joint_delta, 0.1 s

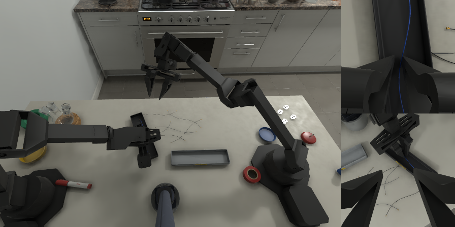R joints 47 53 17 38 112 92, 337 2 202, -49 31 -81, 51 86 2, 40. L joints 75 24 101 -30 56 -82, 253 80 18, 41 8 -91, 10 -99 -4, 10. Camera -87 -8 659, 58 -7 -81, -11 -99 0

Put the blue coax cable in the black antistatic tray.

R500500499500500500500 L500479484516543470513
